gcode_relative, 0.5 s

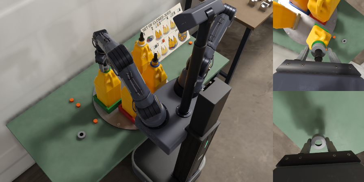R 206 -558 30, 0 0 -100, 87 -48 0, 49. L 449 154 366, 0 0 -100, -40 92 0, 66. Base. Camera -451 778 1620, 42 -41 -81, -70 -71 0

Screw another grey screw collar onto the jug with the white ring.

T1 G91 G1 X55.0 Y100.5 Z26.1 A0.1 B-0.4 C20.5 S39.0
T2 G91 G1 X-7.7 Y4.5 Z70.5 A-0.1 B-0.1 C23.4 S68.6
